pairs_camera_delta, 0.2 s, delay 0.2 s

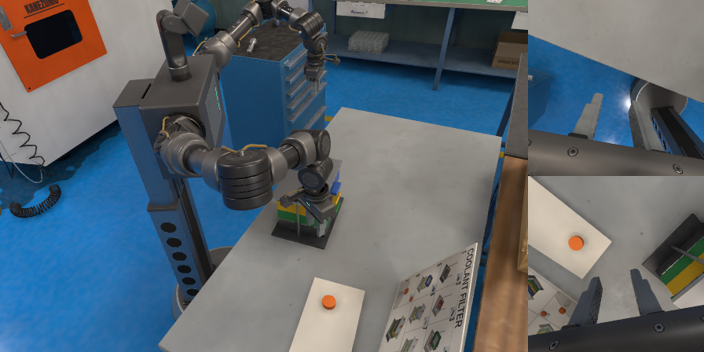R 147 144 1065, 9 76 65, -50 -53 69, 38. L 219 -361 1591, 9 76 64, -36 62 -69, 35. Base. Camera 1041, -9 -76 -64

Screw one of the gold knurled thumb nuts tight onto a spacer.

R: position x=-14 y=+84 z=-47 rotation rx=-1.5 ry=-9.9 rz=-8.6 grip=+5 | L: position x=+0 y=+0 z=-1 rotation rx=+0.1 ry=+0.0 rz=+0.0 | base forward=+0 left=+0 turn_left=+0.0
